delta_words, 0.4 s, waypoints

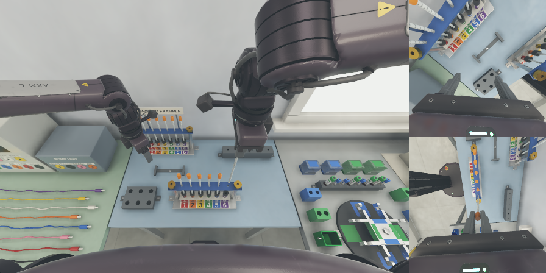R 86 341 224, 0 100 0, 0 0 100, 12. L -239 542 345, 0 100 0, 66 0 -75, 80. Base. Head 0 52. Camera 1584, 0 79 61, 100 0 0

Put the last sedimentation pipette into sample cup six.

R left 3 down 101 away 1 tipnear 1 tipright 1 close 2 L right 0 tipaway 0 B500500500
